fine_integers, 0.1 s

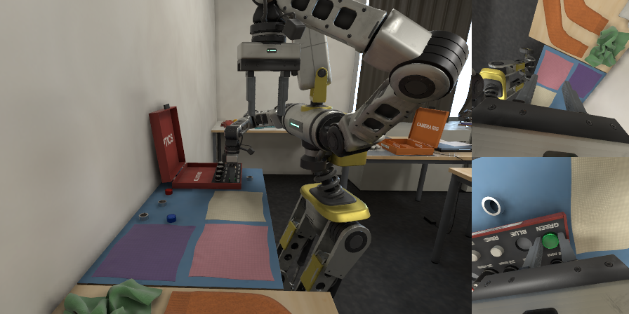R 293 -251 43, 0 0 -100, 20 98 0, 31. L 314 337 412, 0 0 -100, 100 -2 0, 50. Base. Camera 461 841 466, -16 -95 -28, -99 17 0
29316,-25080,4294,3146,31238,-58,3086,31449,33668,41170,22481,21941,-22,4958,0,0,0

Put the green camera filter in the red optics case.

29223,-25070,4294,3143,31241,-57,4586,31435,33655,41155,22480,21940,-21,4958,-20,2,-1
